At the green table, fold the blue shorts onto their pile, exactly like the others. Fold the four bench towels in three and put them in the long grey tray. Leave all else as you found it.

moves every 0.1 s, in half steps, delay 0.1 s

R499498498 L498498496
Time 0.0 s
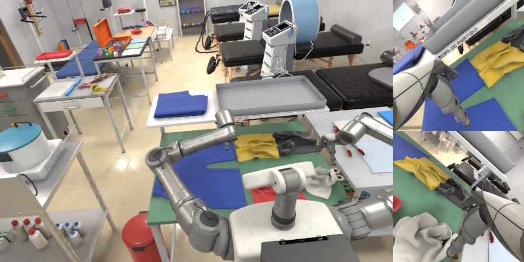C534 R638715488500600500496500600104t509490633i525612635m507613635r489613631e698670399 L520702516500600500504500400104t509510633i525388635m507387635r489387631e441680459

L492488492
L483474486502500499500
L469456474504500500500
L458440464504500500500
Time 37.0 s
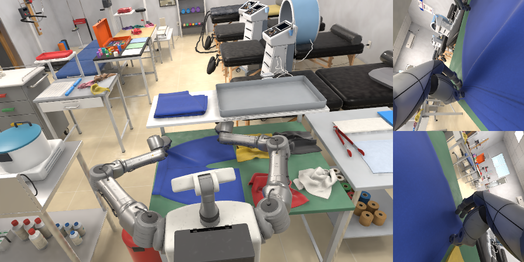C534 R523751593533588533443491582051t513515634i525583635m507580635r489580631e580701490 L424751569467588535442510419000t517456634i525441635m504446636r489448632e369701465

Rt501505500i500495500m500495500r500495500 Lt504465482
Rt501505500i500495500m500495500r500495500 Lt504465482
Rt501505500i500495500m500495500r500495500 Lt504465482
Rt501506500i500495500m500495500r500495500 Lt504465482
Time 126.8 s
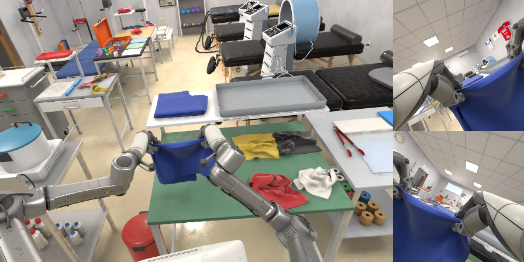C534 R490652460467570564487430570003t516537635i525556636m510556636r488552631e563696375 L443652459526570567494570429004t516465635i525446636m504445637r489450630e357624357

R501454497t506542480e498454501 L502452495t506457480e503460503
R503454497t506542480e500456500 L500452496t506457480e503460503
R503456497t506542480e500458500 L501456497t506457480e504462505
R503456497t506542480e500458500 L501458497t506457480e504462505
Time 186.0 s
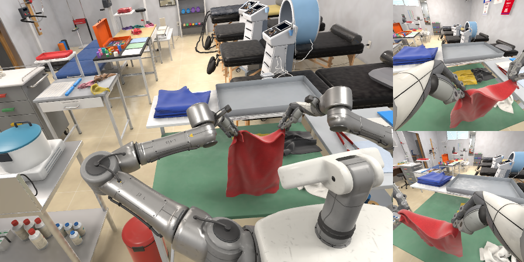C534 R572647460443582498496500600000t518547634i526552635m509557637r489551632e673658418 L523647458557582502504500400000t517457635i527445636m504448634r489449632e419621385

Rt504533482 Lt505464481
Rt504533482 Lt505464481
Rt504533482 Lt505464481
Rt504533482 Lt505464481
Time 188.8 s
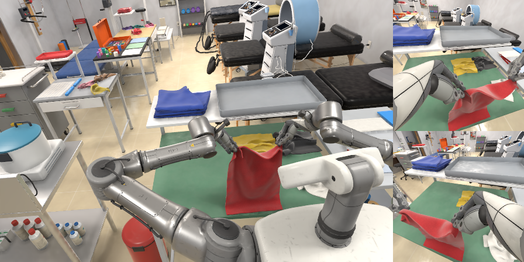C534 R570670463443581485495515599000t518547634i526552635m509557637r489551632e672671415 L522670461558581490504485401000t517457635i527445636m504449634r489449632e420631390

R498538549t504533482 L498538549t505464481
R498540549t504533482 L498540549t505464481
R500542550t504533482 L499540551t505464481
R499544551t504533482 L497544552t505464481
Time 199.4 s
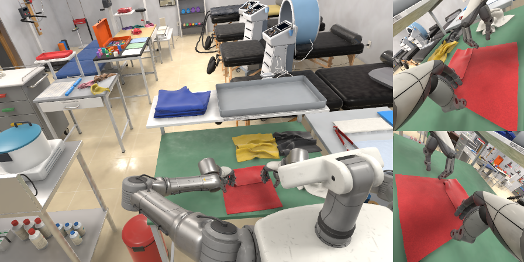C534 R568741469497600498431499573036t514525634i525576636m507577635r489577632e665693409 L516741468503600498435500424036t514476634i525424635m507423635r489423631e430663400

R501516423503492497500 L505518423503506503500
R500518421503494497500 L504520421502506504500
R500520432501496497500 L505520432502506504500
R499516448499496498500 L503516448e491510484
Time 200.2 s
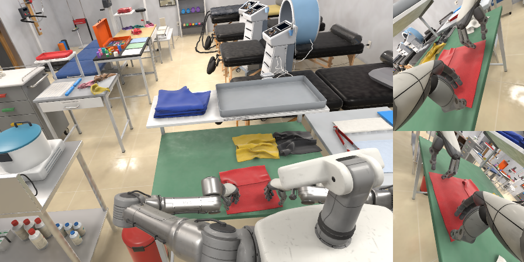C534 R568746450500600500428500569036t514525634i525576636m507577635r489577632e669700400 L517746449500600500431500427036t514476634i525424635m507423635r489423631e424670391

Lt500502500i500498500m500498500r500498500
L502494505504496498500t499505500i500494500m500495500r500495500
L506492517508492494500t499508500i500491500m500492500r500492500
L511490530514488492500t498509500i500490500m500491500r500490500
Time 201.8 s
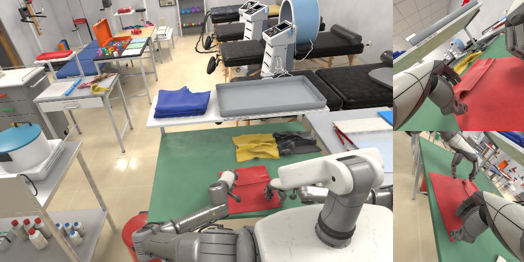C534 R568746450500600500427500569036t514525634i525576636m507577635r489577632e669700400 L522742478516588544469547417059t512487634i525411635m507412635r489411631e438707378

L500510529522482495500
L501508526522484495500
L500506524519484494500
L499504522514490496500
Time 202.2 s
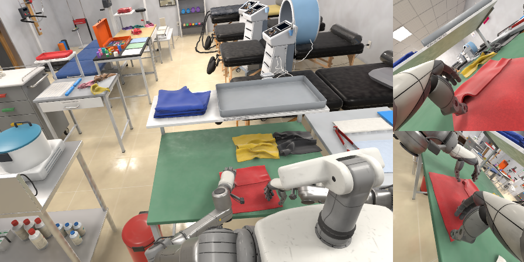C534 R568746450500600500427500569036t514525634i525576636m507577635r489577632e669700400 L522743484514580558482560422059t512487634i525411635m507412635r489411631e449720372

R499498498 L501502522506496499500
L501500522
L503500521e507494521
L503500516
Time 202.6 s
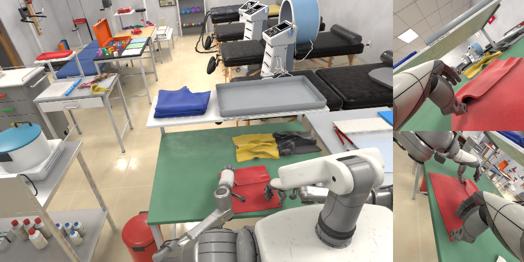C534 R568746450500600500428500569036t514525634i525576636m507577635r489577632e669700400 L522744489513579560483562423059t512487634i525411635m507412635r489411631e453721374

L502498514
L502498514
L503498512
L501498508
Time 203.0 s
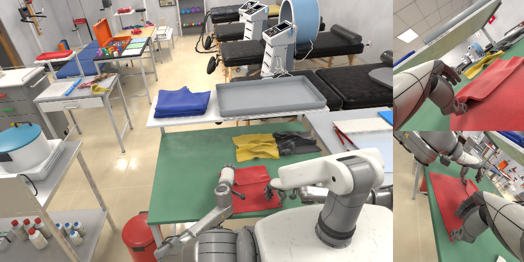C534 R568746450500600500428500569036t514525634i525576636m507577635r489577632e669700400 L523744493513579560483562423059t512487634i525411635m507412635r489411631e454721377

L502498504
L501498502
hold
hold
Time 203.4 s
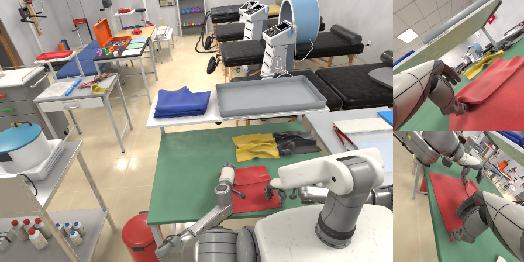C534 R568746450500600500427500569036t514525634i525576636m507577635r489577632e669700400 L523744493513579560483562423059t512487634i525411635m507412635r489411631e455721377

hold
L499494498
L500490500
L496484502
L495482502
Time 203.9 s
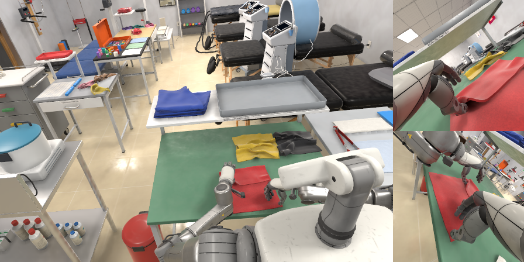C534 R568746450500600499428500569036t514525634i525576636m507577635r489577632e669700400 L523743494513579560483562423059t512487634i525411635m507412635r489411631e454720378

L492482501
L489484500
L486486498
L481488497
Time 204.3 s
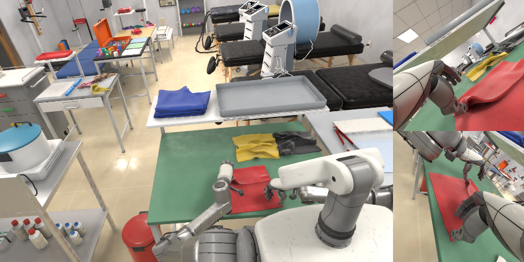C534 R568746450500600499427500569036t514525634i525576636m507577635r489577632e669700400 L521740494513579560483562423059t512487634i525411635m507412635r489411631e452718378

L475490498
L472492497
L470494496
L467496495e477488493
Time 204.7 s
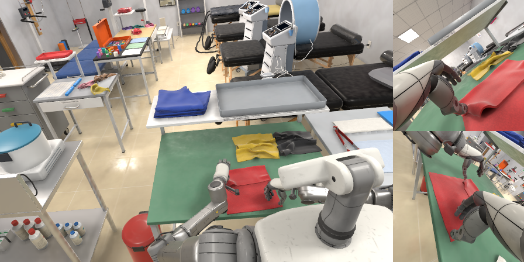C534 R568746450500600499427500569036t514525634i525576636m507577635r489577632e669700400 L515738494513579560483562423059t512487634i525411635m507412635r489411631e448716377

L466496493
L465496489
L466498487
L469500483
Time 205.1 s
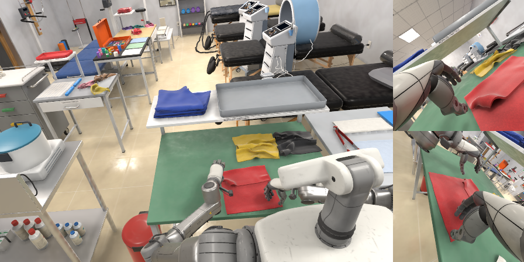C534 R568746450500600499427500569036t514525634i525576636m507577635r489577632e669700400 L507738492513579560483562423059t512487634i525411635m507412635r489411631e442714373

L479498483495504502500
L487496482488508503500
L492496477482512504500
L495496469480514504500
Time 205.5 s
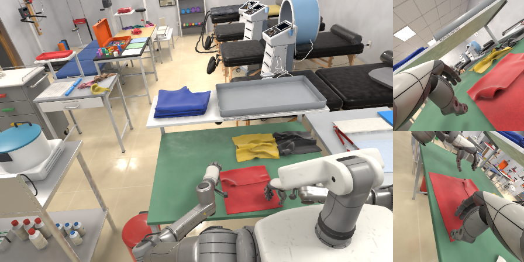C534 R568746451500600499428500569036t514525634i525576636m507577635r489577632e669700400 L504738488515583553478555420059t512487634i525411635m507412635r489411631e435707374

L498496470483512506500
L498496477488510503500
L501498487492506501500
L500498496
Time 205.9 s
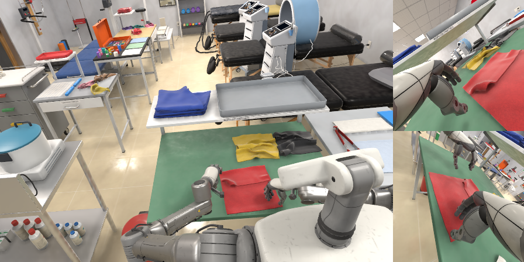C534 R568746450500600500427500569036t514525634i525576636m507577635r489577632e669700400 L504738483516588545471547417059t512487634i525411635m507412635r489411631e428697376

hold
hold
L515498495504498500500
L532500492506494499500e525530502
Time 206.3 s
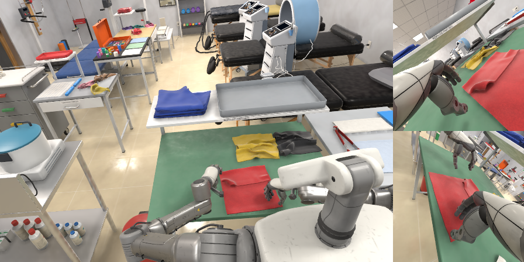C534 R568746450500600500427500569036t514525634i525576636m507577635r489577632e669700400 L504738483516588545471548417059t512487634i525411635m507412635r489411631e429698376

L547506492508490499500e539548500
L554508493512488497500e551560497
L554510493514488496500e558566494
L549510496512490497500e558562492
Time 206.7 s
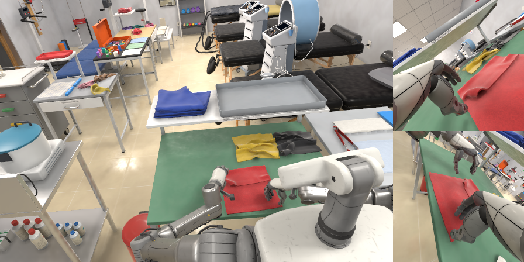C534 R568746450500600499427500569036t514525634i525576636m507577635r489577632e669700400 L515740482514584552479554419059t512487634i525411635m507412635r489411631e438709375

L540512502508492499500e552546499
L534514507
L526514515502498499500
L522514519
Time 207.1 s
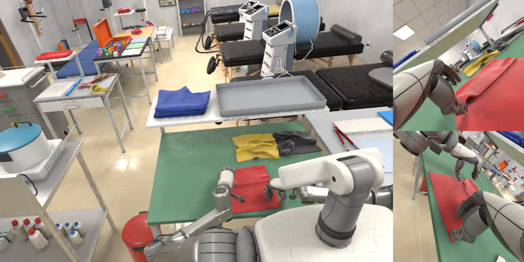C534 R568746450500600500427500569036t514525634i525576636m507577635r489577632e669700400 L522743484512582556482557420059t512487634i525411635m507412635r489411631e447717375

L513508520
L506502519
L501498522
L502498523
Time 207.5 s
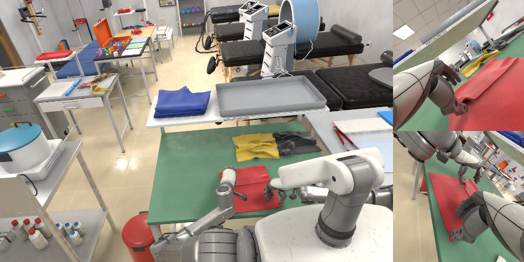C534 R568746450500600500427500569036t514525634i525576636m507577635r489577632e669700400 L524744489512582556483557420059t512487634i525411635m507412635r489411631e451717378

L502498523
L501498522
L500498520
L499498518
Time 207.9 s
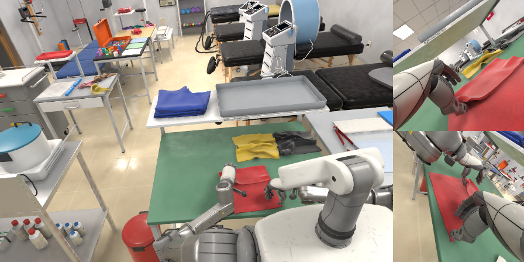C534 R568746451500600500428500569036t514525634i525576636m507577635r489577632e669700400 L524745494512582556483557420059t512487634i525411635m507412635r489411631e453717382

L499496513
L500494511
L500486509e498488516
L497478508e492482517
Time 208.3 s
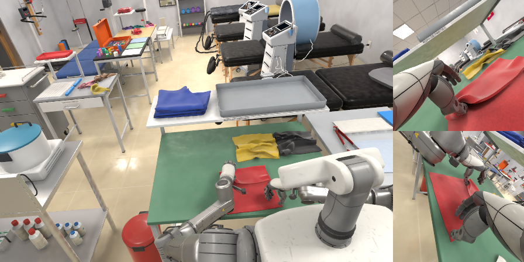C534 R568746450500600500427500569036t514525634i525576636m507577635r489577632e669700400 L524743497512582556483557420059t512487634i525411635m507412635r489411631e454715384

L496476506
L496474506
L498476505
L498478505
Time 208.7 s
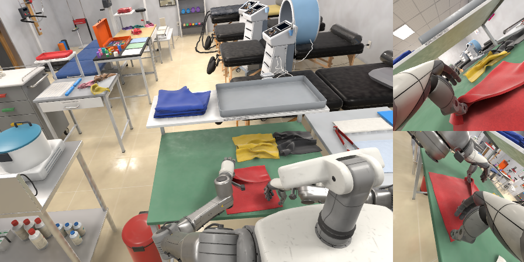C534 R568746450500600500428500569036t514525634i525576636m507577635r489577632e669700400 L524739499512582556483557420059t512487634i525411635m507412635r489411631e452712386

L496478506
L494478507
L495482504
L497486503
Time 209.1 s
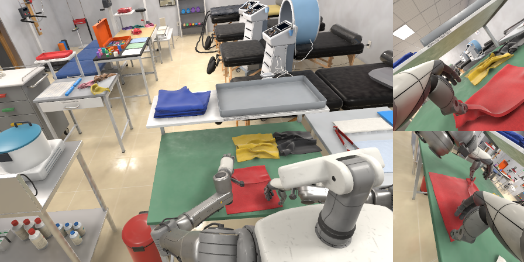C534 R568746450500600499428500569036t514525634i525576636m507577635r489577632e669700400 L523735500512582556483557420059t512487634i525411635m507412635r489411631e451710388

hold
hold
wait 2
L498500495
L496504491
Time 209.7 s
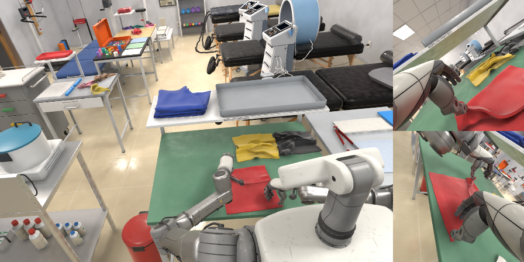C534 R568746450500600499427500569036t514525634i525576636m507577635r489577632e669700400 L522734501512582556483557420059t512487634i525411635m507412635r489411631e451709388

L492508488
L489510485
L487512486
L487512486
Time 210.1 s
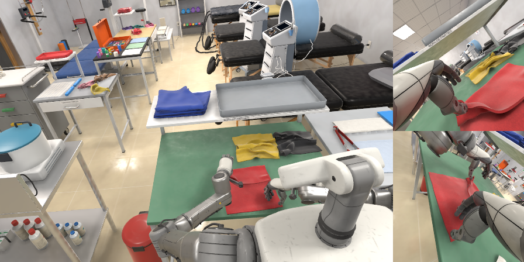C534 R568746450500600499427500569036t514525634i525576636m507577635r489577632e669700400 L521736498512582556482557420059t512487634i525411635m507412635r489411631e449711385

L486510484
L486508484
L486508484e489500490
L486510484
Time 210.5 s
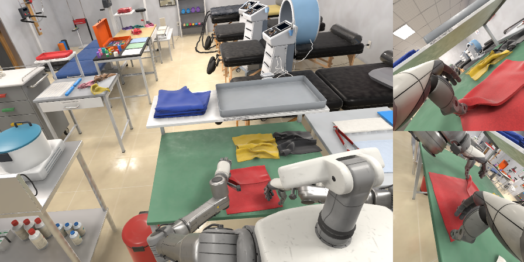C534 R568746450500600499427500569036t514525634i525576636m507577635r489577632e669700400 L518739496512582556483557420059t512487634i525411635m507412635r489411631e447712382

L485508485
L485506485
L484506483
L484506483
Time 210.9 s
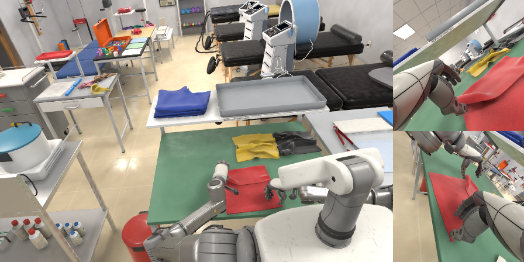C534 R568746450500600499427500569036t514525634i525576636m507577635r489577632e669700400 L515741493512582556483557420059t512487634i525411635m507412635r489411631e444713378

L486504482
L488502483500502500500
L488502483496504502500
L486502482493506503500
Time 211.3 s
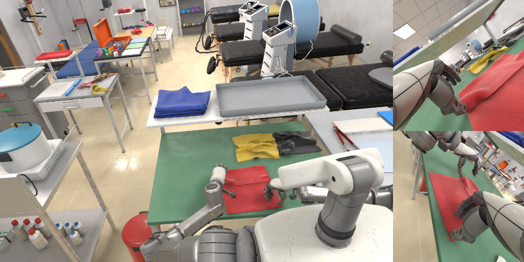C534 R568746450500600499427500569036t514525634i525576636m507577635r489577632e669700400 L512742489513582556482557420059t512487634i525411635m507412635r489411631e441712375

L486500482490506502500
L489500481490506502500
L489500481492506501500
L489498481492506501500
